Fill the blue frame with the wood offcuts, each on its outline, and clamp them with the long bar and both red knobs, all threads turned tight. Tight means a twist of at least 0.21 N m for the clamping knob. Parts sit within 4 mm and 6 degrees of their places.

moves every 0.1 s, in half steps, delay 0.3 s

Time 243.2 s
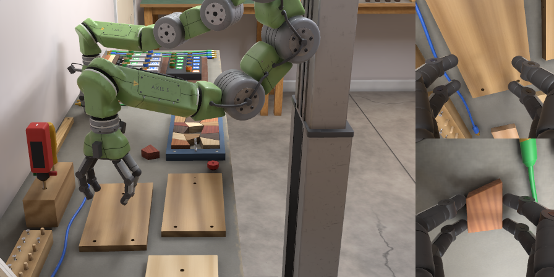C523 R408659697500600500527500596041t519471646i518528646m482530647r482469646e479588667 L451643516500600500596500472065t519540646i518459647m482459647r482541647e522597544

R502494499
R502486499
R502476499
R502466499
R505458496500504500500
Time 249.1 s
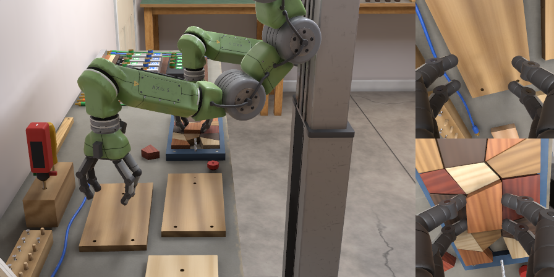C523 R494654638499600501598501481040t519472646i518527646m482529646r482470646e569599655 L452643516500600500596500472065t519540646i518459647m482459647r482541647e522597544

Rt500501500i500498500m500498500r500502500
Rt500499500i500501500m500501500r500499500
Ri500501500r500499500
Rt500498500i500502500m500502500r500498500
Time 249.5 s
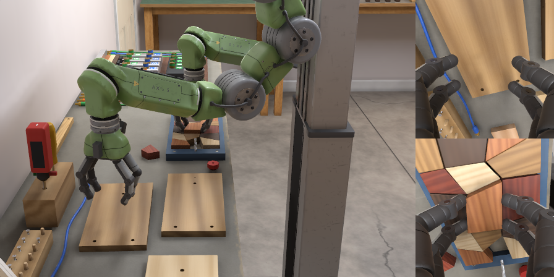C523 R494654638499600501598501481041t519471646i518528646m482529646r482469647e569600655 L452643516500600500596500472065t519540646i518459647m482459647r482541647e522597544

Rt500498500i500503500m500503500r500497500
Rt500495500i500507500m500506500r500495500
Ri500508500m500507501r500494500
Ri500508500m500508501
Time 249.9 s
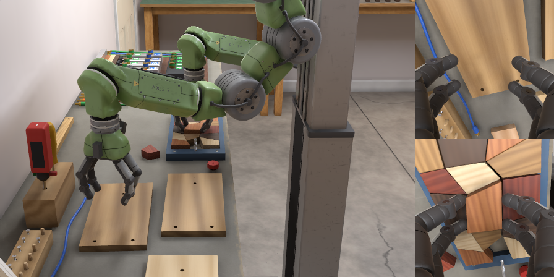C523 R494654638499600501598501481044t519469646i518529646m482530646r482468646e569600655 L452643516500600500596500472065t519540646i518459647m482459647r482541647e522597544

Rt500498500i500507500m500507501r500496500
Ri500504500m500507501r500499500
R503494501i500500501m500507501r500501500
R503486501i500498500
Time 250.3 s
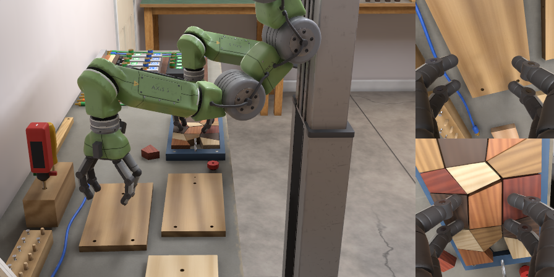C523 R494654638499600501598501481056t519465646i518537646m482534646r482462646e569600655 L452643516500600500596500472065t519540646i518459647m482459647r482541647e522597544

R500472500i500497500m500501500
R499464498500502500500i500498500m500497500r500501500
R486474486500508500500
R470492471500516500500m500497500
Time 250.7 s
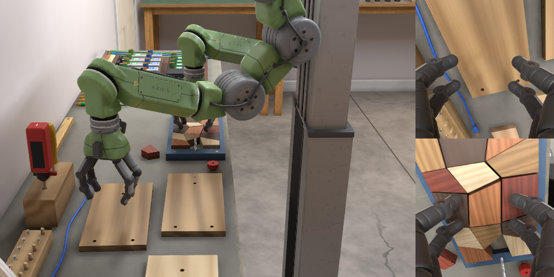C523 R494651638499600501598501481057t519464646i518537646m482540647r482463646e569599655 L452643516500600500596500472065t519540646i518459647m482459647r482541647e522597544

R449504451500526500500
R431506436500532500500
R424504428498534501500m500499500
R423504427498534501500
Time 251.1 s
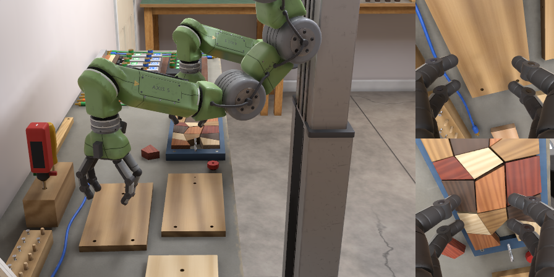C523 R488648632499600501595501469056t519464646i518536646m482537647r482463646e559602656 L452643516500600500596500472065t519540646i518459647m482459647r482541647e522597544

R429504433498534501500
R436502439498534501500
R449502449498534501500
R459500460498534501500
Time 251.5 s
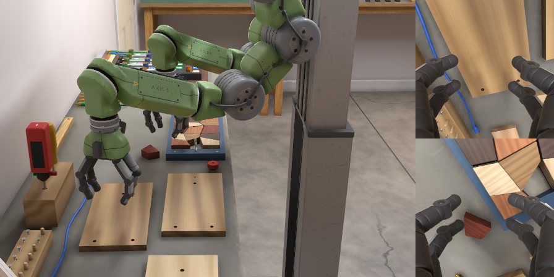C523 R471649617500600501584501446056t519464646i518536646m482536647r482463646e537608650 L451643516500600500596500472065t519540646i518459647m482459647r482541647e522597544

R473500474498526501500
R484500487498518501500
R493500494
hold
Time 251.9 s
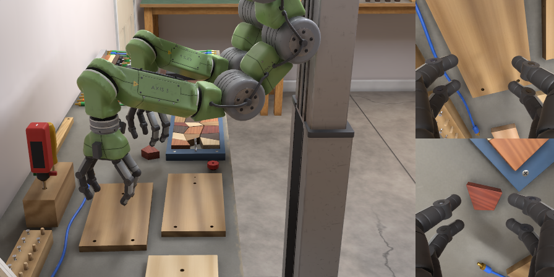C523 R461650607500600501569501427056t519464646i518536646m482536647r482463646e525609643 L451643516500600500596500472065t519540646i518459647m482459647r482541647e522597544

R503498501
hold
hold
hold
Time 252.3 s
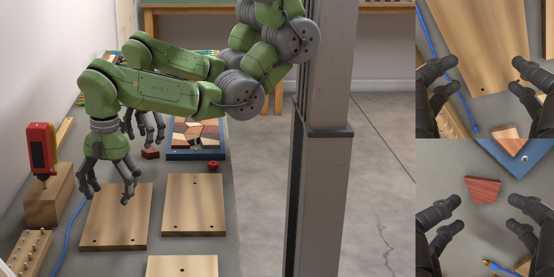C523 R460650606500600501566500425056t519464646i518536646m482536647r482463646e524610643 L452643516500600500596500472065t519540646i518459647m482459647r482541647e522597544

R501512502t500499501i500501500m500501500r500499500
R501526504
R501536504
R503538501
R503530501
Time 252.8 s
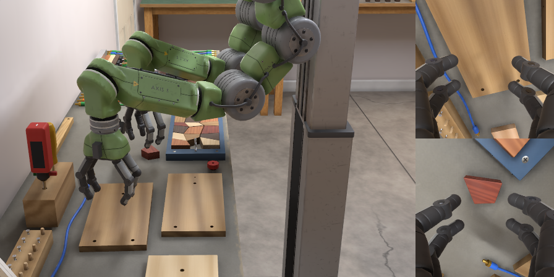C523 R460653607500600500566500425057t519463647i518537646m482537647r482463646e525611643 L451643516500600500596500472065t519540646i518459647m482459647r482541647e522597544

R503520501
R501510502
R503502501498500501500
hold
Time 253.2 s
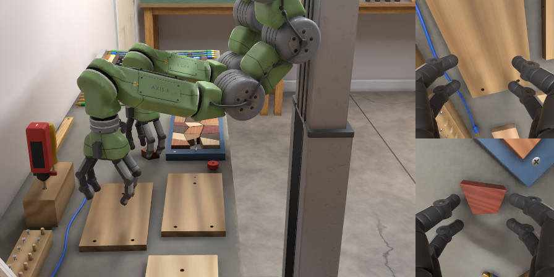C523 R460659607500600501566500425058t519463647i518537646m482537647r482463646e526612644 L452643516500600500596500472065t519540646i518459647m482459647r482541647e522597544

hold
hold
hold
Rt500505500i500495500m500495500r500505500
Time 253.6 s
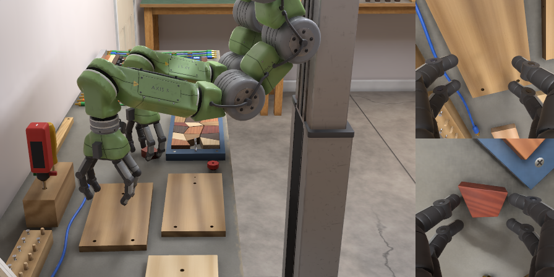C523 R460660607500600500566500425058t519463647i518537646m482537647r482463646e526612644 L452643516500600500596500472065t519540646i518459647m482459647r482541647e522597544

hold
Rt500506500i500495500m500495500r500505500
Rt500505500i500495500m500495500r500505500
Ri500495500m500495500r500505500
Rt500503499i500497500m500496499r500503500
Rt500506498i500492498m500493498r500507498
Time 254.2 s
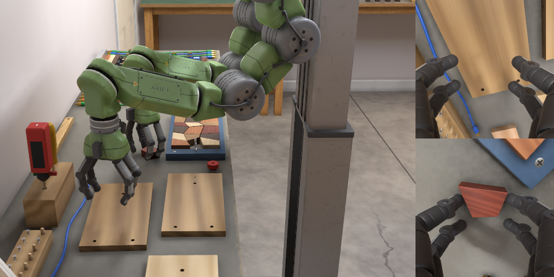C523 R460660607500600500566500425047t519469647i518532646m482532647r482468646e526612644 L452643516500600500596500472065t519540646i518459647m482459647r482541647e522597544

Rm500494498
R500494500t500508499i500490498m500494499r500507499
R501488502
R503478501r500502500
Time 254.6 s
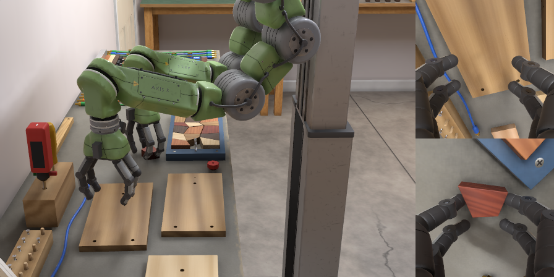C523 R460660607500600500566500425044t519471647i518531646m482524645r482475645e526612644 L451643516500600500596500472065t519540646i518459647m482459647r482541647e522597544

R503466501t500506498i500492498r500499500
R505458502500504500500t500504499i500493499m500502501r500497501
R511456502499510503500i500495499m500504501r500496501
R533454507495516504500t500503500i500496500m500505501r500496501
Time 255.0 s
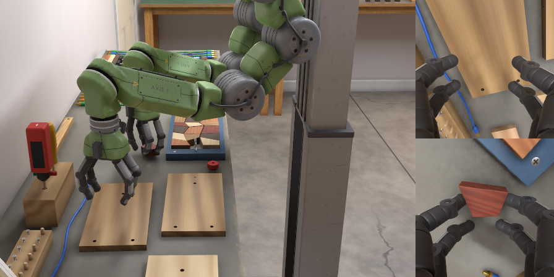C523 R460654607500600500566500425044t519471647i518531646m482522645r482478645e525611644 L452643516500600500596500472065t519540646i518459647m482459647r482541647e522597544

R567454518493522503500r500496500
R591460525493526503500t500503499r500497500e581482549
R600470526491526504500i500496499e589482558
R595482524491526504500i500495499e583486561
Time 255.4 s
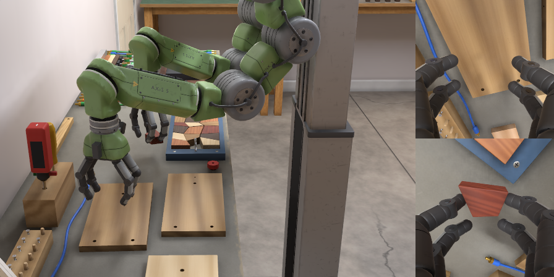C523 R467645608497600497557499418045t519471647i518532647m482526646r482474646e532610647 L451644516500600500596500472065t519540646i518459647m482459647r482541647e522597544

R583498522492526501500t500505499i500491498m500497499r500504499
R561514515492522501500t500507499i500489498m500495499r500506499
R535530508494516500500m500495499
R517534504497510499500m500496499r500504499
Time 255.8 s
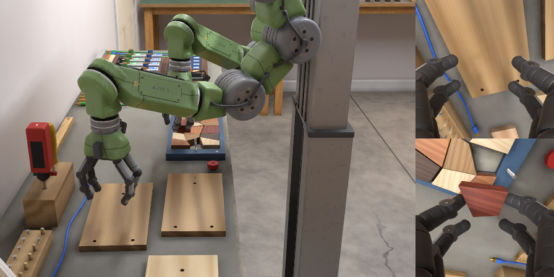C523 R487641613493599491540495408045t519471647i518531647m482526646r482473646e550607660 L452643516500600500596500472065t519540646i518459647m482459647r482541647e522597544

R505526502i500492498m500499500r500501500
R502514499t500505499i500493499m500502501r500498501
Rt500504499i500495499m500504501r500496501
Rt500503499m500504501r500496501
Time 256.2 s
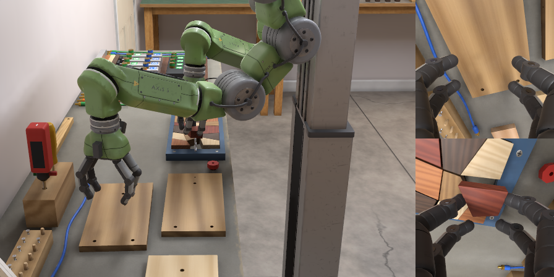C523 R492647615492599489532492406044t519471647i518531647m482521645r482478645e556606666 L452643516500600500596500472065t519540646i518459647m482459647r482541647e522597544

R501500502498500501500i500496499m500504500r500496500
hold
Rt500504499i500494499m500499500r500501500
Rt500507498i500490498m500495499r500505499
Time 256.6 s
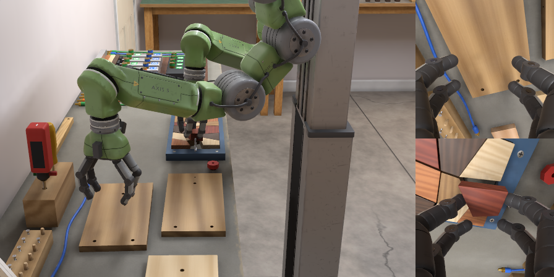C523 R492648614492599488532492406045t519471647i518531647m482525646r482474646e556606666 L452643516500600500596500472065t519540646i518459647m482459647r482541647e522597544

R503502501501500502500i500489498m500494499r500506499
R503506501498502507500t500507499i500489498
R503510501497502508500i500490498m500498500r500502500
R501510502t500505499i500492498m500501500r500499500
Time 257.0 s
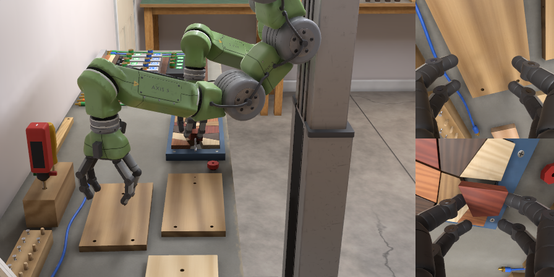C523 R492648615491599488532492406044t519471646i518531647m482522645r482477645e557606666 L452643516500600500596500472065t519540646i518459647m482459647r482541647e522597544

R501508504t500504499i500494499m500503501r500497501
R504506505i500495499m500504501r500496501
R504504505502500499500t500503499m500504501r500496501
R501504502506500498500i500496500m500504501r500496501
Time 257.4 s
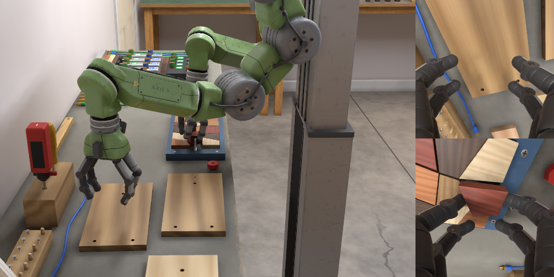C523 R492650615488598487532491405044t519471647i518531646m482522645r482477645e559605669 L452643516500600500596500472065t519540646i518459647m482459647r482541647e522597544

R497508499511500494500
R497510497514500491500t500505499i500492498m500498499r500502499
R498510494516500492500t500507499i500489498m500495499r500505499
R498508494521500494500m500494499r500506499
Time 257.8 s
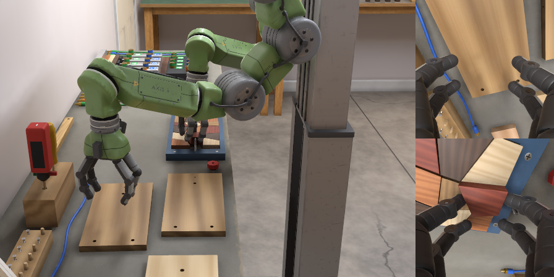C523 R492652616491599492531496405045t519471647i518532647m482526646r482473646e557606668 L452643516500600500596500472065t519540646i518459647m482459647r482541647e522597544

R500506494522500496500m500496499
R500506496516500498500t500506499i500492498m500500499r500501500
R503508497513500499500t500505499i500493498m500503500r500497500
R503508497508500499500t500504499i500494499m500504501r500496501
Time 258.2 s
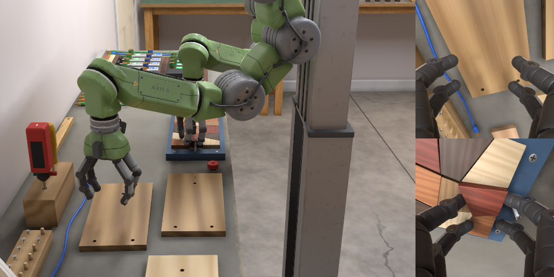C523 R491654615495600507531508405043t519471647i518531647m482521645r482478645e548609664 L452643516500600500596500472065t519540646i518459647m482459647r482541647e522597544

R501504497504500500500t500503499i500495499m500504501r500496500
Ri500496500m500503501r500496501
R500502500
Rt500506499i500492499m500498500r500502500
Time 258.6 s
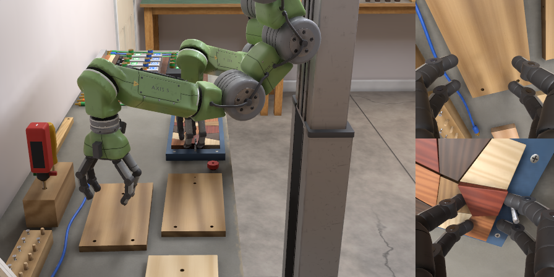C523 R492655614495599513531513406044t519470647i518531646m482524646r482476645e544609663 L452643516500600500596500472065t519540646i518459647m482459647r482541647e522597544

Rt500507499i500490498m500495499r500505499
hold
Rt500503500i500496500m500499500r500501500
Rt500499500i500501500m500504501r500497501
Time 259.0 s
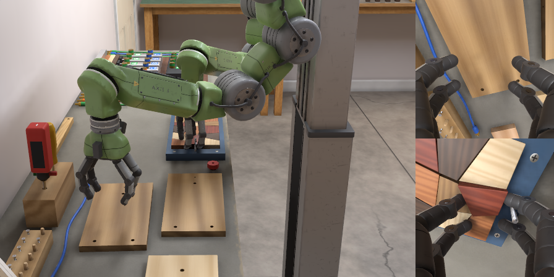C523 R492655614495599513531514406044t519471647i518530647m482524646r482475645e544609663 L452643516500600500596500472065t519540646i518459647m482459647r482541647e522597544

Rt500498500i500502500m500505501r500495501
Rt500498500i500502500m500505501r500495501
Rt500497500i500502500m500504500r500494501
Rt500495500i500504500m500505500r500492501
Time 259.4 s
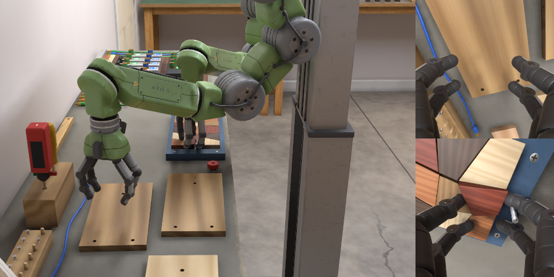C523 R492655614495599513531514406047t519469647i518532647m482525646r482477645e544609663 L452643516500600500596500472065t519540646i518459647m482459647r482541647e522597544

Rt500492500i500505500m500509500r500487501
Rt500495500i500503500m500508500r500485501
Rt500498500r500486501
Rr500490501
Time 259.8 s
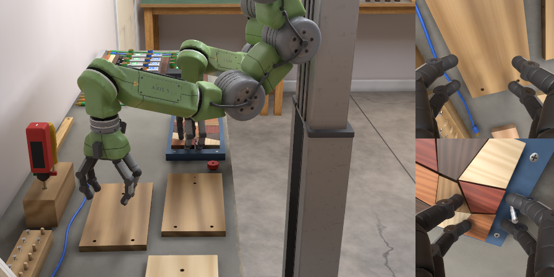C523 R491655614495599513531514406055t519465647i518535647m482531646r482471646e544609663 L452643516500600500596500472065t519540646i518459647m482459647r482541647e522597544

R503494501m500502500r500496500
R502486499r500503500
R502474499r500505500
R502464499r500505500
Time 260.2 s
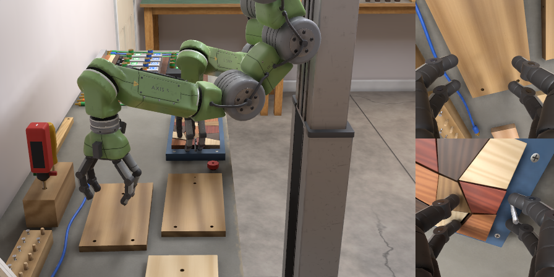C523 R492654614495599512531513406058t519462647i518537647m482536646r482457647e544609663 L452643516500600500596500472065t519540646i518459647m482459647r482541647e522597544

R494456502499492498500
R485456506501482497500e497468486
R453470511501472497500
R411490519500462496500
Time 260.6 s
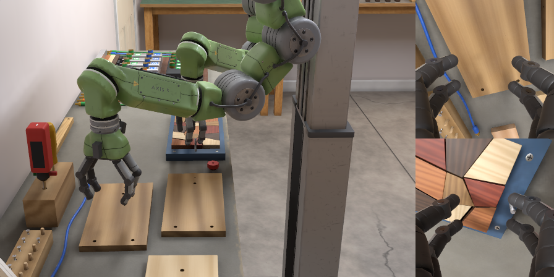C523 R491646614495599512535513407058t519462647i518537647m482537646r482462647e543607662 L452643516500600500596500472065t519540646i518459647m482459647r482541647e522597544

R385506524500458496500 Le500512500
R376508528499458498500
R376508528499458498500
R378506527499458498500
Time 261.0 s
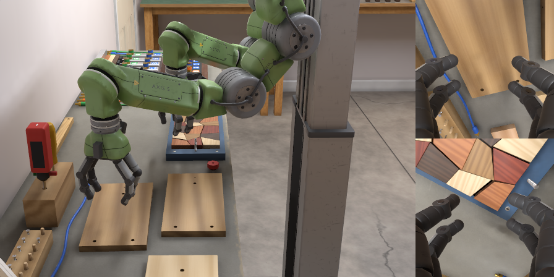C523 R475644618496599511557511418058t519462647i518537647m482537646r482463647e538604652 L452643516500600500596500472065t519540646i518459647m482459647r482541647e522596544

R380506527497458499500
R380508528497456497500
R380508528497456497500
R378506527497458499500
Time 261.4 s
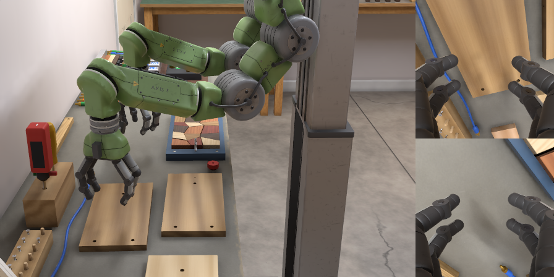C523 R448646623496600508579508440058t519462647i518537647m482537646r482463647e521604643 L451643516500600500596500472065t519540646i518459647m482459647r482541647e522597544

R383506525496458500500
R391506524496458500500
R410506521496458500500
R427506517496458500500
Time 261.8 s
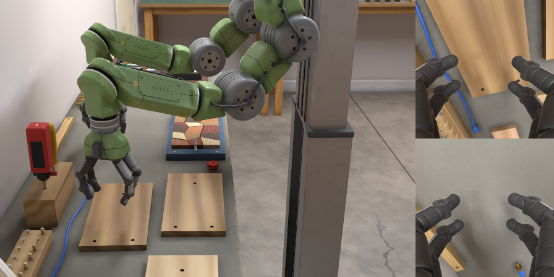C523 R422648629498600505595503468058t519462647i518537647m482537646r482463647e498600640 L451643516500600500596500472065t519540646i518459647m482459647r482541647e522597544

R452508510496464500500
R474510505497474499500
R490508502498486501500
R498502501
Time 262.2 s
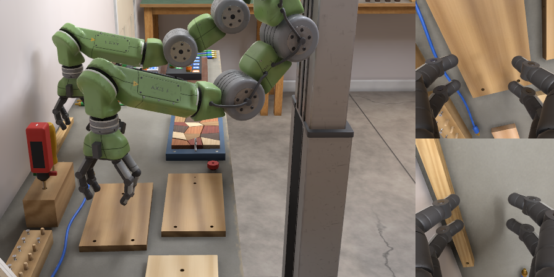C523 R405651633500600501600500499058t519462647i518537647m482537646r482463647e483593641 L451643516500600500596500472065t519540646i518459647m482459647r482541647e522597544

hold
hold
hold
hold
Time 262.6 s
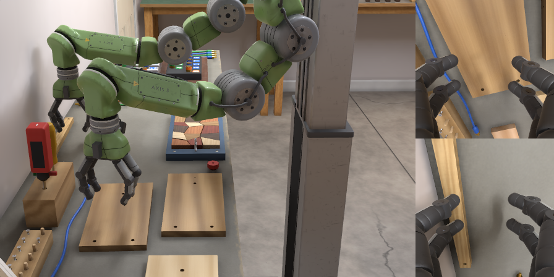C523 R404652633500600500600500503058t519462647i518537647m482537646r482463647e481593641 L452643516500600500596500472065t519540646i518459647m482459647r482541647e522597544

R503494501501496502500t500497500i500504500m500504501r500496500
R507488502503492501500t500491500i500510500m500510501r500491500
R520484501503490503500t500486500i500515500m500515500r500486500
R532484505504488505500t500483500i500518500m500517500r500483500
R548488508503488503500t499482500i500518500m500518500r500482500
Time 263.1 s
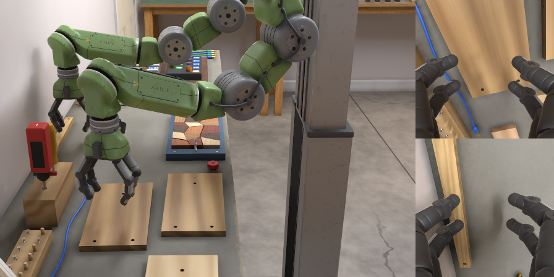C523 R404651633499600500600501505061t519461647i518538647m482539647r482461647e482593641 L451643516500600500596500472065t519540646i518459647m482459647r482541647e522597544

R559490510503488503500t499484500i500518500m500518500r500481500
R566494511503486503500t500485500i500517499m500517499r500482499
R569496512503486503500i500512499
R569496512505488502500t500493499
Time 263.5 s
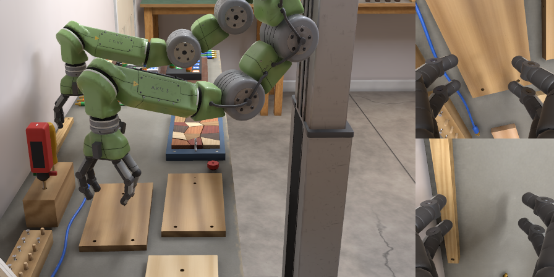C523 R412648634496600503599503514104t518440647i518559648m482559647r482441647e492597641 L452643516500600500596500472065t519540646i518459647m482459647r482541647e522597544

R568496510505488502500m500502500r500499500
R568494510505486502500t500499500
R571494512505486502500
R571496512505486502500
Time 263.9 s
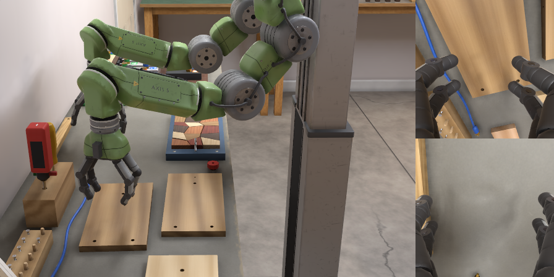C523 R428647637492600506597506525126t518426646i518574647m482574646r482426646e508601643 L452643516500600500596500472065t519540646i518459647m482459647r482541647e522597544

R568496510504488500500
R568496510504488500500
R568496510505488502500
R564496512505488502500
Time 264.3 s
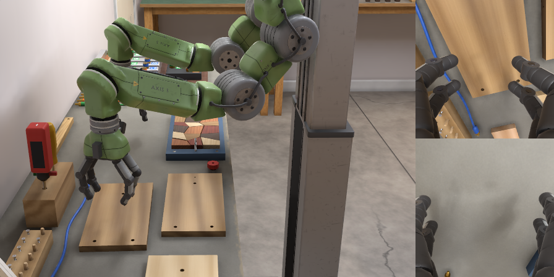C523 R443646639489599508593507535126t518426647i518574647m482574646r482426646e524602645 L452643516500600500596500472065t519540646i518459647m482459647r482541647e522597544

R560496511505486502500
R550498507505486502500
R539498507506488500500
R527498505504490500500
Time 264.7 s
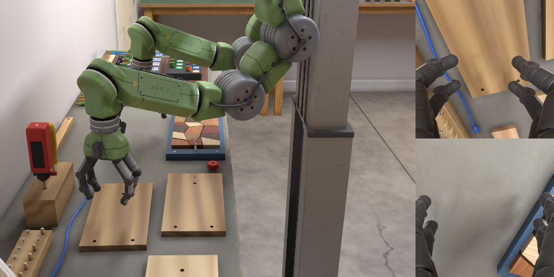C523 R455645641486599510590508543126t518426647i518574647m482574646r482426646e539601647 L452643516500600500596500472065t519540646i518459647m482459647r482541647e522597544

R516498503503494501500
R509500501
hold
hold
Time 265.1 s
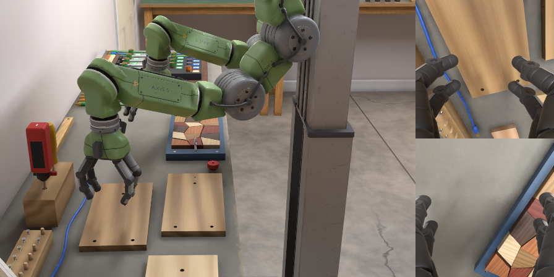C523 R463644642484598513586507551126t518426647i518574647m482574646r482426646e547600649 L452643516500600500596500472065t519540646i518459647m482459647r482541647e522597544

hold
R503518501
R503534501
R503534501
R503526501
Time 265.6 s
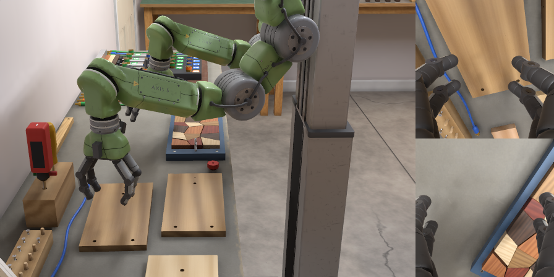C523 R463645642484598513586507551126t518426647i518574647m482574646r482426646e547601649 L452643516500600500596500472065t519540646i518459647m482459647r482541647e522597544

R500518500
R500512500
hold
Rm500498501
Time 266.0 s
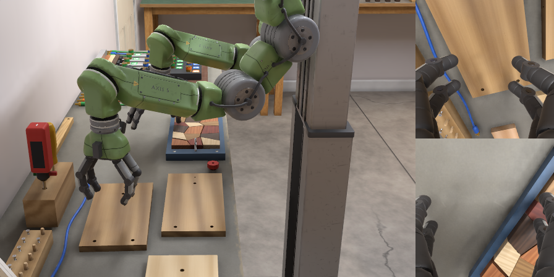C523 R464652643484598513586507551126t518426647i518574647m482574646r482426646e548602649 L452643516500600500596500472065t519540646i518459647m482459647r482541647e522597544

R504504499m500497501
R502504495
R502504495
R503504497m500495502
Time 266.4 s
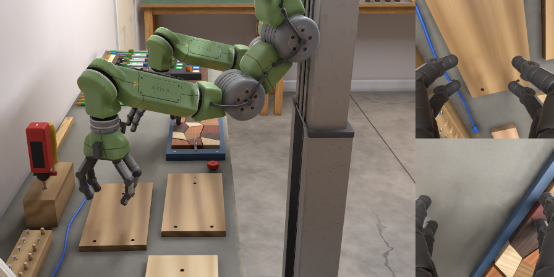C523 R463652642485598513586506551126t518426647i518574647m482576646r482426646e547602649 L452643516500600500596500472065t519540646i518459647m482459647r482541647e522597544

R503502497
R503502497m500493503
R505504496
Rm500493503
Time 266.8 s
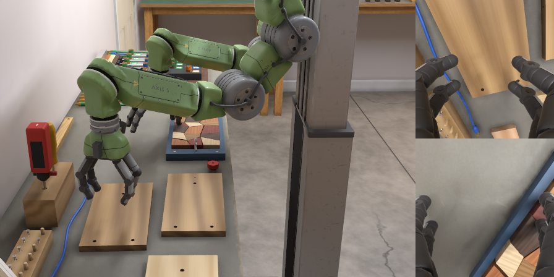C523 R463653641485598513585506552126t518426647i518574647m482577645r482426646e547602650 L452643516500600500596500472065t519540646i518459647m482459647r482541647e522597544

R504504499m500493503
R503502501m500492503
R503496501m500492503
R503486501m500492503
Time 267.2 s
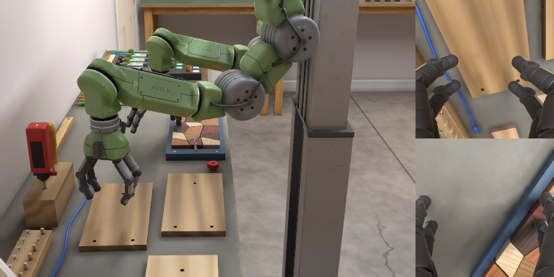C523 R463652640485598513586506551126t518426647i518574647m482576646r482426646e547602650 L452643516500600500596500472065t519540646i518459647m482459647r482541647e522597544

R501474502
R500466500m500501500
R502468499m500505499
R502474499m500505498
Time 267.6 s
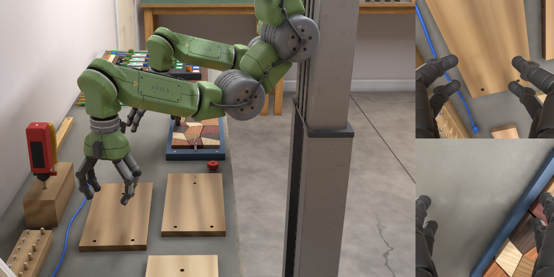C523 R463650641485598513586507551126t518426647i518574647m482569649r482426646e547602650 L452643516500600500596500472065t519540646i518459647m482459647r482541647e522597544

hold
R501496502
hold
hold
